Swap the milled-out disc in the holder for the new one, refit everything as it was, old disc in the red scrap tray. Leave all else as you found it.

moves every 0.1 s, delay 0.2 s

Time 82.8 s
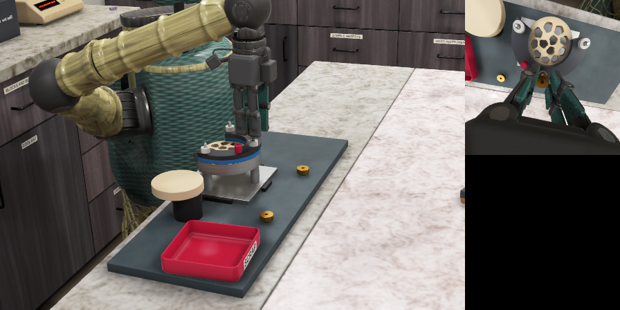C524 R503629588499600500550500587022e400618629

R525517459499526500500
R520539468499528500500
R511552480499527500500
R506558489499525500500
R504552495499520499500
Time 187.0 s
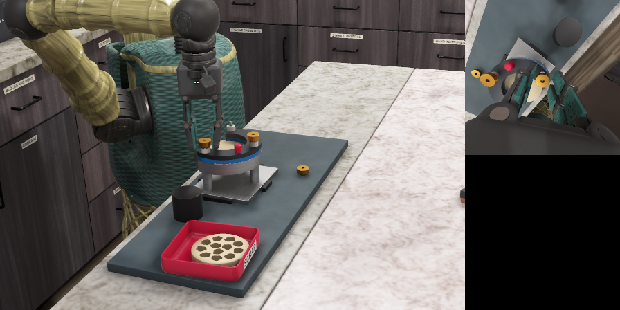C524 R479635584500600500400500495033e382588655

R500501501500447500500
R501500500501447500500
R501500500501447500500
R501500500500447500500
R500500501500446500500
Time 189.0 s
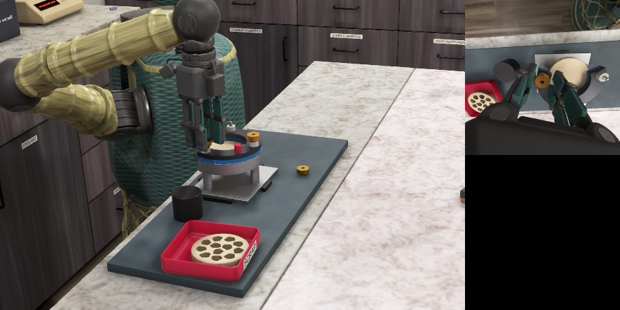C524 R479635584500600500556500583033e377621631

hold
R500499501500500500500
hold
hold
R501500500500500500485
hold
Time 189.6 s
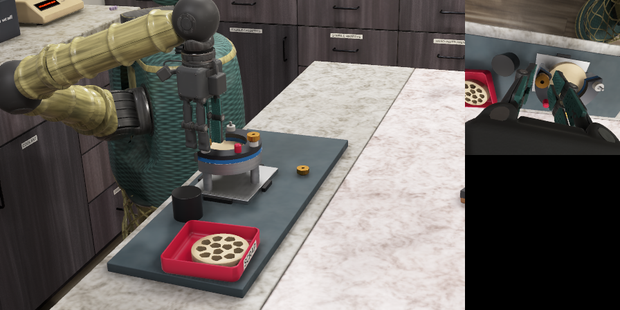C524 R479635584500600500552500585033e377622631

hold
hold
hold
hold
hold
hold
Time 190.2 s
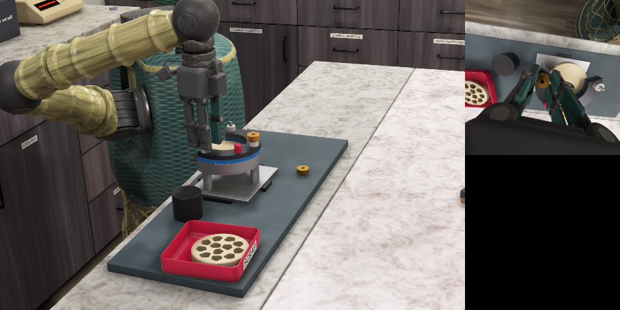C524 R479635583500600500552500585023e377622630

R500500501500510501493
R500500501500531501504
R500500501500546501500
R500500501500551501500
R500500501500553501500
R500500501500553501500
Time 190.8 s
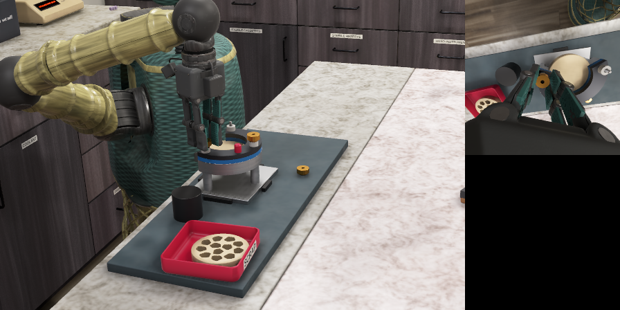C524 R479635583500600500581500558023e376619632

R501500501500553501500
R500500501500553501500
R500500501500553501500
R500500501500552500500
R500500501500552500500
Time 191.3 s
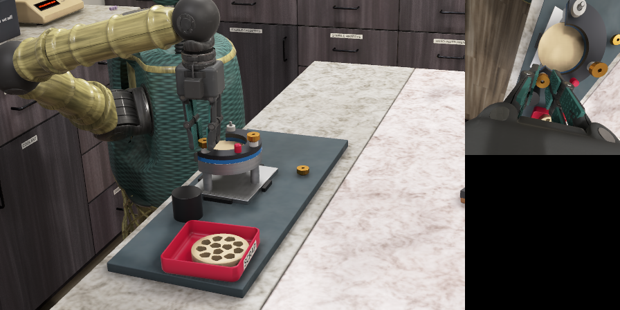C524 R479635583500600500593500463023e376612637

R501500501500553501500
R501500501500553500500
R501500501500554500500
R500499501500553500500
R500499501500553500500
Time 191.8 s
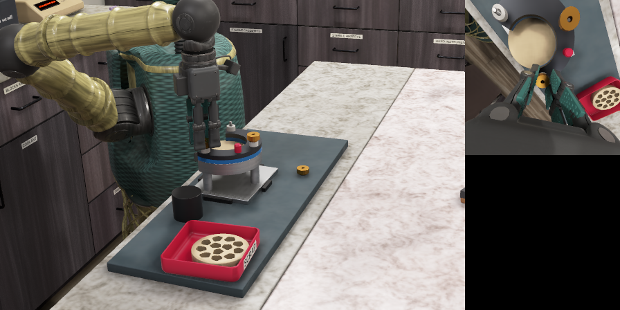C524 R479635584500600500521500402023e377604642

R500499501500553500500
R500499501500553500500
R500499501500554500500
R500499501501553500500
R500499501501553500500
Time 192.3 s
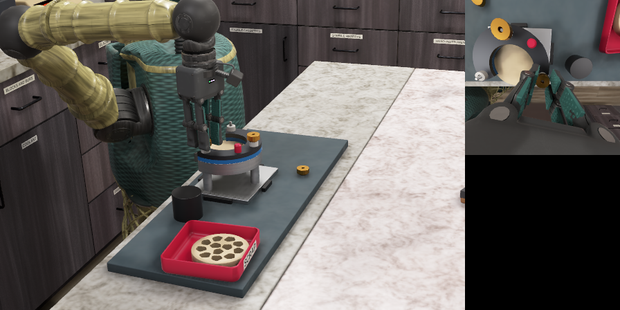C524 R479635584500600499429500429023e379595649

R500499501500554500500
R500499501500554501500
R500499501500554501500
R500499501500554501500
R500499501500554500500
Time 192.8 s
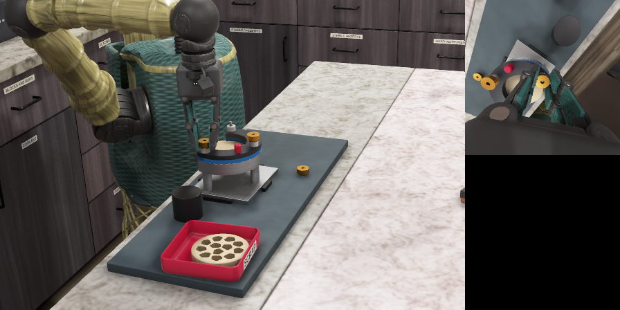C524 R479635584500600500402500520022e383586657

R500499501500554500500
R500499501500554501500
R500499501500554501500
R500499501500556501500
R500499501500554501500
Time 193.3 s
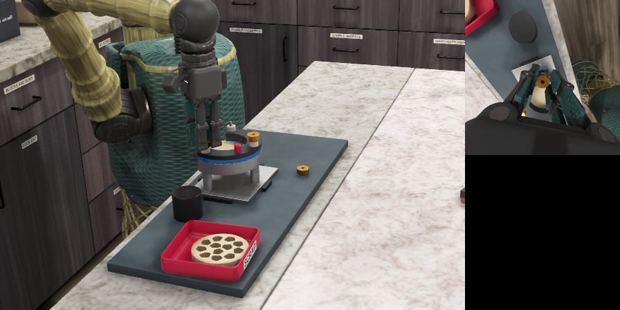C524 R479635584500600500462500592024e391577666

R500499501500554501500
R500499501500544501500
R500499501500523500500
R500499501500507500500
hold
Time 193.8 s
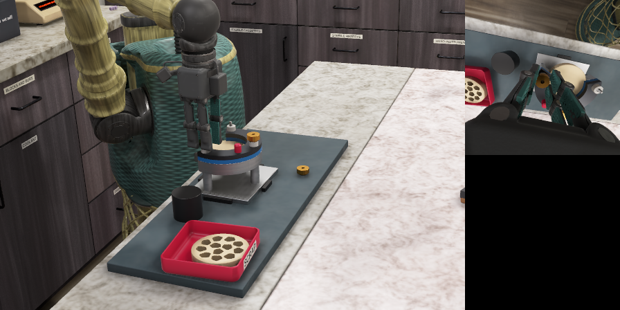C524 R479635584500600500553500585023e404569677

hold
R500499501500501500490
hold
hold
hold
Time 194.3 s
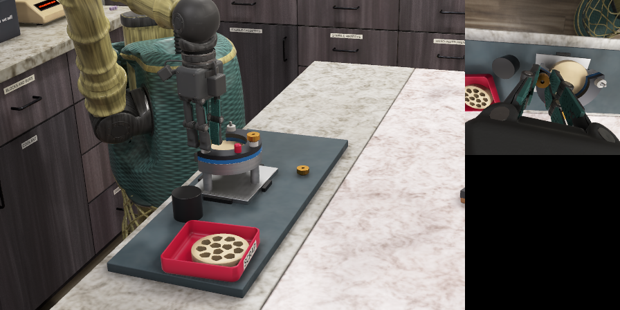C524 R479635584500600500558500581021e405569678

R500499501500503500500
R500499501500510500500
R500499501500513500500
hold
hold
R500499501500502501512
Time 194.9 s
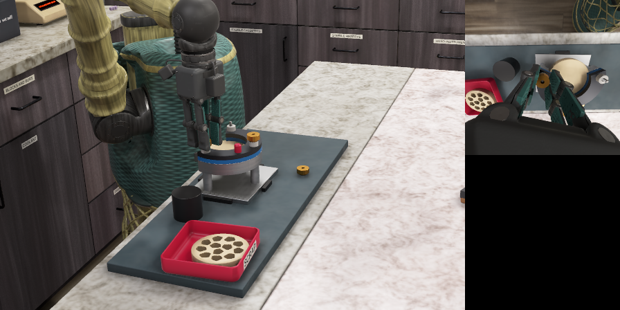C524 R479635584500600500566500575021e406568679

hold
hold
R500500500500501500500
R500499500
R501491500500497500500
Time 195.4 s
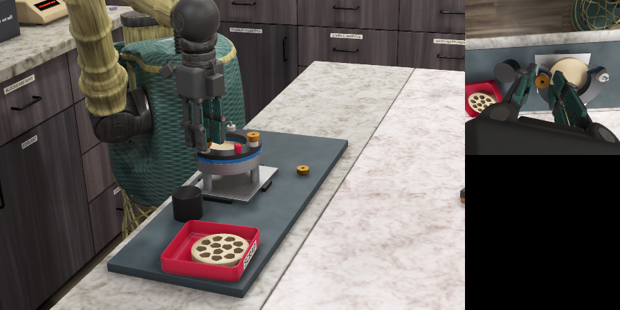C524 R479635584500600500568500574033e406568679

R503483501500490500500
R511481504500474500500
R520485506500458500508
R528492508500450500500
R535497511500447500500
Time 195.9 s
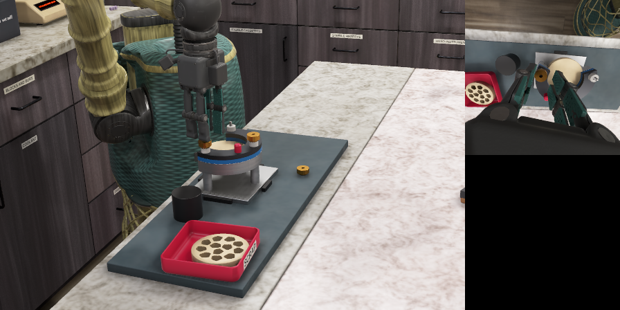C524 R481629585500600500552500585033e405569678

R538499513500446500500
R539499513500446500500
R539500513501446500500
R540501513501446499500
R540501513501446499500
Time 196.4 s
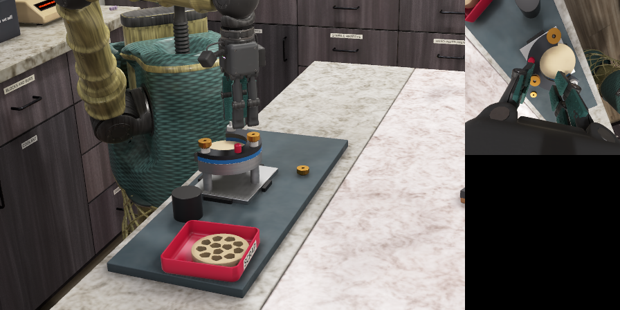C524 R499627591499600499457500590041e406575667

R538501513500446499500
R533506511500446499500e515515483
R528513509500446500500
R521520506500447500500
R515525505501446500500
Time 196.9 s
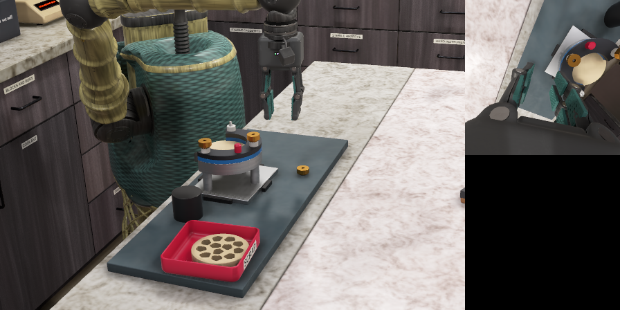C524 R520629599500600500400500500041e416586655

R509530503501446499500
R507533503501447499500
R505534502500448500500
R504533501500451500500
R502526501500463499500
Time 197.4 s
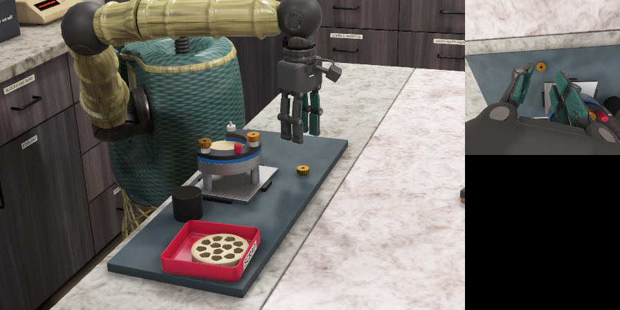C524 R527642601500600500439500420041e415597645

R500517501500476499500
R499508501500488500500
R501503501501495500500
R501501500
hold
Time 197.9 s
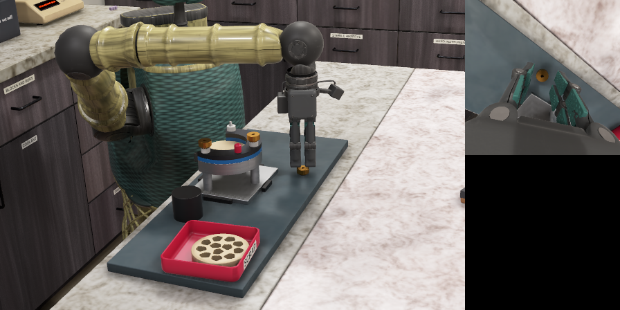C524 R527655602500600499496499400041e412606637

hold
hold
hold
R500506501499500501500
R500512501
R500513501
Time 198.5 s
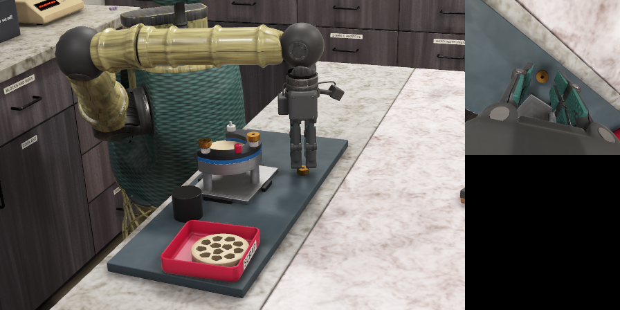C524 R527655602500600500497500400041e413607637

R500510500
R500505500
hold
hold
R500500500500500500460
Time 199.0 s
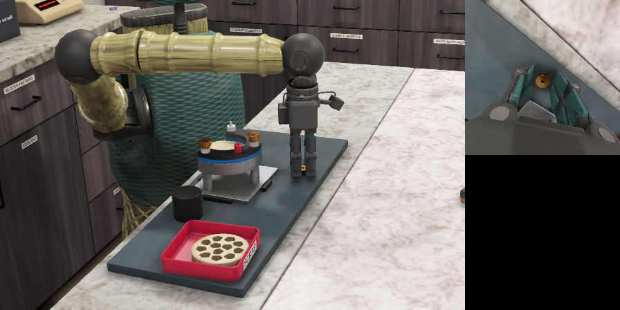C524 R527660602499600500497500400041e412608636

hold
hold
hold
R500498501500499500500
R500489501500493500500
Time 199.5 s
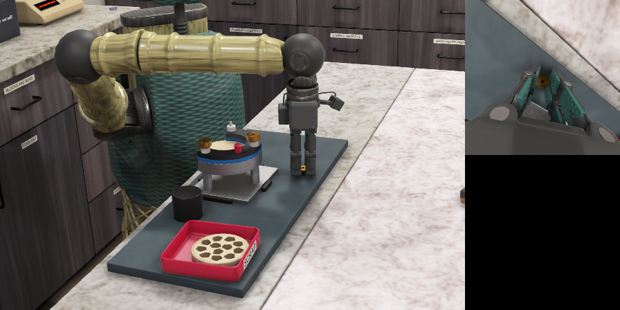C524 R527660602499600500497500400021e412608636

R500477500500485500500
R499466501500470500500
R498460501500457500500
R495459501500451500500
R493461502501449500500
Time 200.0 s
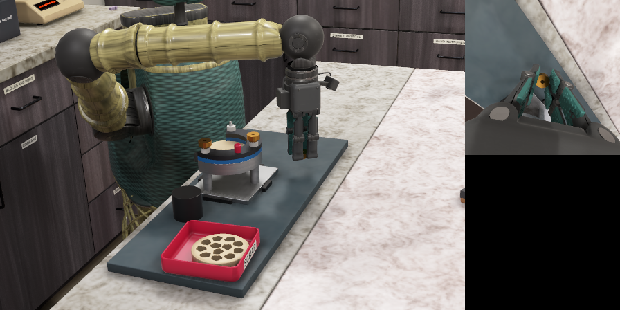C524 R527649602500600499531499405021e413608636

R489464504501448501500
R485469505500448501500
R479474506500447500500
R470482509500446500500
R462490511500446500500
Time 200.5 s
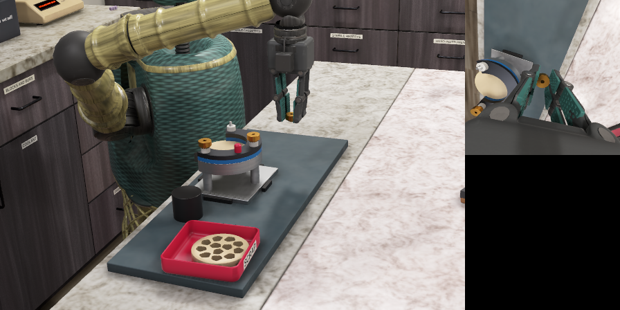C524 R521629604500600500596500472021e411609635

R456496512501446501500
R456501513501446501500
R459507512501446501500
R466511510501450501500
R480512506501463501500e477505502
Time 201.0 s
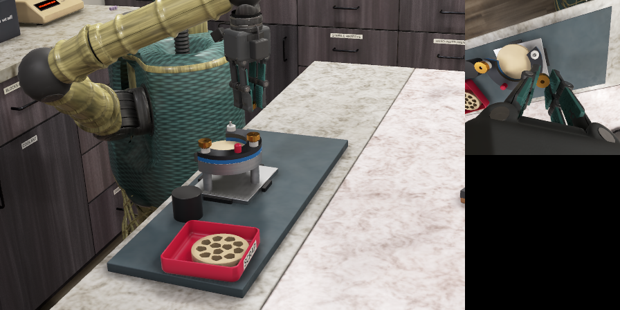C524 R499626609500600499574500567021e393616631

R492511503501478501500e485490509
R499506503500489500500e491487509
R500502501500496500500e495492506
R499501499500499500500e498496503
hold
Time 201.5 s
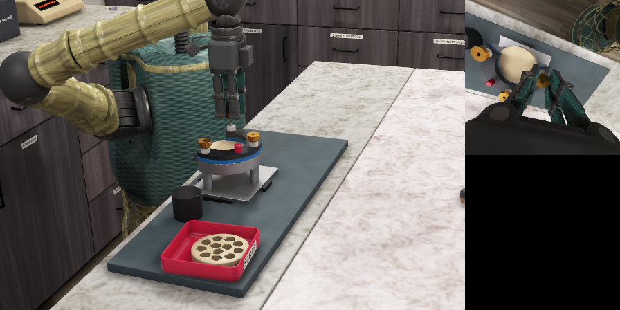C524 R491631611500600500533500595021e381618632

R501500501
hold
hold
R500501500
R501503500
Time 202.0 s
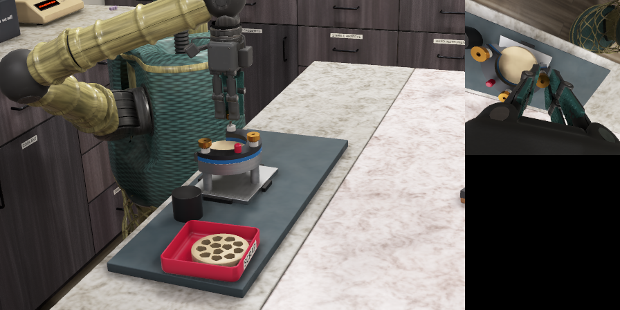C524 R491631611500600500532500595021e381617633

R501505500
R501506500
R500506500
R500505500
hold
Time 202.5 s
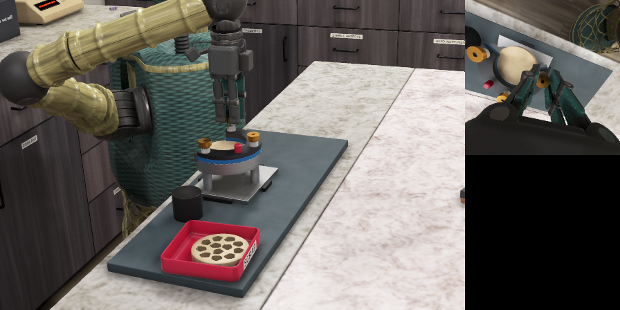C524 R491634610500600500532500595021e380617632

hold
hold
R501500501500522500500
R501500501500545500500
R501500501500553500500
R501500501500553500500
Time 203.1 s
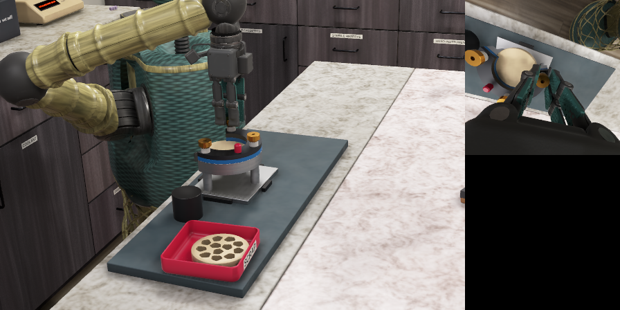C524 R491634610500600500553500585021e379615634

R501500501500554500500
R501500501500554500500
R501500500500553500500
R501500500500553500500
R501500501500553500500
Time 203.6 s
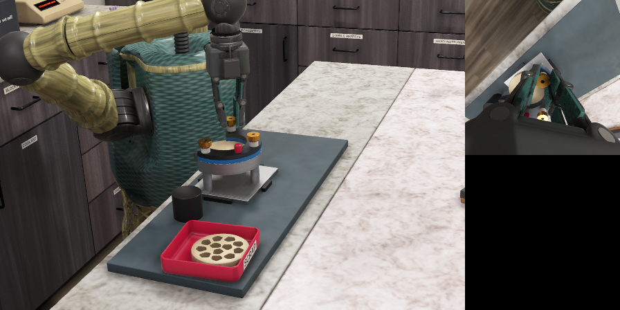C524 R491635610500600500600500509021e378607639

R501500501500553500500
R501500501500554500500
R501500501500554500500
R501500501500553500500
R500500501500554501500
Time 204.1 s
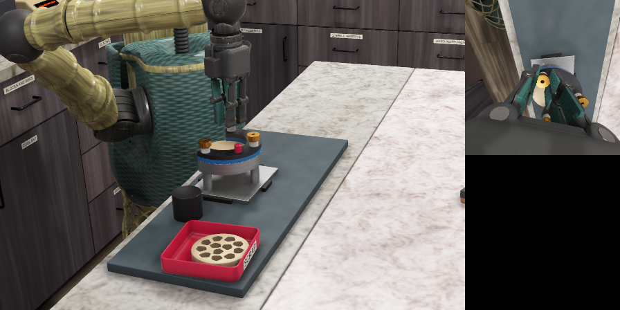C524 R491635610500600500553500415021e378595649

R500500501500553501500
R501500501500553500500
R501500501500553501500
R501500501500554501500
R500500501500554500500e513476526
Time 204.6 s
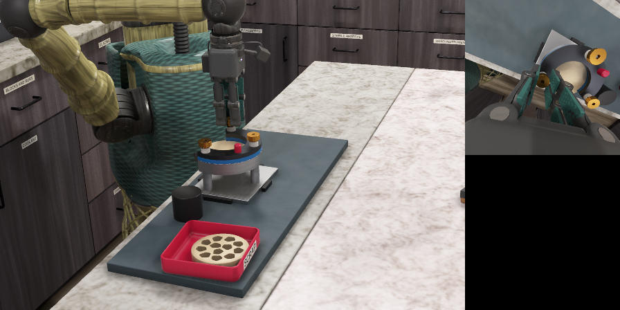C524 R491635610500600500465500406021e380586658

R500499501500553500500
R500499501500553501500
R500499501500554501500
R501499501500554501500
R501499501500553501500
